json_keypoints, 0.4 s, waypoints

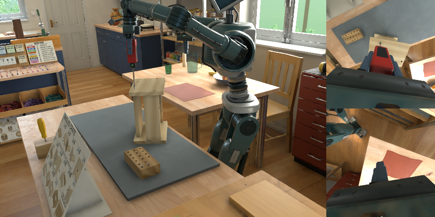R 219 -437 350, 0 1 -100, 88 -47 0, 0. L 507 131 477, 5 0 -100, -8 -100 -1, 42. Base. Camera 328 1536 737, 3 -93 -37, -100 -1 -5
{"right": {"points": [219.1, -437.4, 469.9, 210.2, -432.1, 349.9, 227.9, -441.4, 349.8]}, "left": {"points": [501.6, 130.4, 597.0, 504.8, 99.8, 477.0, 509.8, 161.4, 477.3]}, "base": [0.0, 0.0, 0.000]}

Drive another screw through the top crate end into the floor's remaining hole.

{"right": {"points": [221.9, -436.9, 469.9, 212.7, -431.7, 349.9, 230.4, -441.0, 349.8]}, "left": {"points": [506.1, 130.5, 574.8, 506.9, 104.5, 454.8, 512.2, 156.2, 454.9]}}
